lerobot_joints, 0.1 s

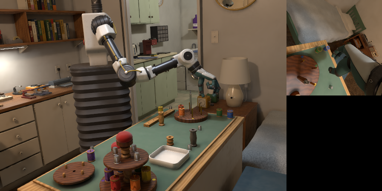R joints 15 32 93 18 -72 9, 517 -446 146, -3 -15 -99, 98 -18 0, 38, tips 15 21 125, 24 73 125, 6 73 126, -10 40 66, -22 39 59. Torso joints 446. Base. Camera 17 -1673 479, 13 96 -24, 99 -15 -7
{"j1.pos": 15.4, "j2.pos": 32.0, "j3.pos": 92.7, "j4.pos": 18.1, "j5.pos": -72.3, "j6.pos": 8.9, "grip.pos": 39, "thumb_x.pos": 14.7, "thumb_y.pos": 20.7, "thumb_z.pos": 124.5, "index_x.pos": 23.9, "index_y.pos": 73.4, "index_z.pos": 125.1, "middle_x.pos": 6.1, "middle_y.pos": 73.4, "middle_z.pos": 125.6, "ring_x.pos": -9.6, "ring_y.pos": 39.9, "ring_z.pos": 65.7, "little_x.pos": -21.6, "little_y.pos": 38.8, "little_z.pos": 59.3, "t1.pos": 445.6, "forward.pos": 0.0, "left.pos": 0.0, "turn_left.pos": 0.0}

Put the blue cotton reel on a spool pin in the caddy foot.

{"j1.pos": 25.0, "j2.pos": 26.0, "j3.pos": 77.5, "j4.pos": 16.6, "j5.pos": -65.2, "j6.pos": -7.9, "grip.pos": 39, "thumb_x.pos": 14.8, "thumb_y.pos": 20.4, "thumb_z.pos": 124.1, "index_x.pos": 23.9, "index_y.pos": 73.4, "index_z.pos": 125.1, "middle_x.pos": 6.0, "middle_y.pos": 73.0, "middle_z.pos": 125.1, "ring_x.pos": -9.6, "ring_y.pos": 39.8, "ring_z.pos": 65.7, "little_x.pos": -20.8, "little_y.pos": 38.6, "little_z.pos": 59.8, "t1.pos": 445.6, "forward.pos": 0.0, "left.pos": 0.1, "turn_left.pos": 0.0}
